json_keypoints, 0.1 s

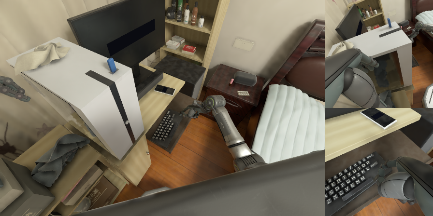R 556 -266 704, -30 48 -83, 93 -6 -37, 0, tips 39 93 112, 34 131 144, 6 48 76, -12 44 70, -26 45 65. L 401 337 1188, -17 -17 -97, -81 58 4, 114, tips 18 13 147, 25 -124 148, 5 -125 149, -15 -125 145, -33 -123 122. Head -13 53. Camera 127 -15 1469, 59 -13 -80, -22 -98 0
{"right": {"points": [591.9, -323.0, 802.9, 546.7, -265.3, 707.4, 565.2, -266.5, 700.0], "thumb": [39.2, 92.9, 112.2], "index": [34.4, 130.5, 144.4], "middle": [6.3, 48.2, 75.9], "ring": [-11.6, 44.5, 70.0], "little": [-26.2, 44.8, 64.9]}, "left": {"points": [421.0, 356.9, 1305.0, 346.5, 375.8, 1191.0, 455.2, 297.4, 1185.9], "thumb": [17.9, 12.6, 147.0], "index": [25.1, -124.1, 148.4], "middle": [4.8, -124.5, 149.1], "ring": [-14.9, -125.1, 144.7], "little": [-33.4, -123.0, 122.4]}, "head": [-0.221, 0.918]}

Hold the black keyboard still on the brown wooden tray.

{"right": {"points": [591.8, -323.1, 803.0, 546.6, -265.4, 707.5, 565.2, -266.6, 700.1], "thumb": [39.2, 93.3, 112.1], "index": [34.4, 130.2, 144.8], "middle": [6.3, 48.3, 75.9], "ring": [-11.7, 44.5, 69.9], "little": [-25.9, 44.2, 65.3]}, "left": {"points": [421.0, 356.8, 1305.1, 346.5, 375.8, 1191.1, 455.2, 297.4, 1185.9], "thumb": [38.9, 2.6, 149.0], "index": [26.0, -132.1, 145.4], "middle": [4.8, -128.5, 149.1], "ring": [-14.9, -126.1, 144.7]}, "head": [-0.218, 0.918]}
